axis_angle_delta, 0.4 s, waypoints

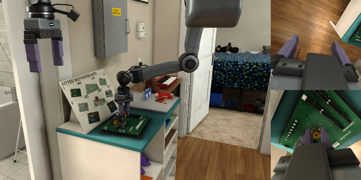R 407 -153 843, 0 -1 -100, -75 -66 0, 28. L 450 419 1219, 0 0 -100, 0 -100 0, 94. Base. Camera 65 946 1321, 23 -93 -28, -97 -24 0

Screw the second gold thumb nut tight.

right position: 0.0 -0.1 0.0; rotation: 0.00 0.00 1.00 53.4; gripper: 2.7
left position: 0.0 0.0 0.0
base: 0.0 0.0 0.0
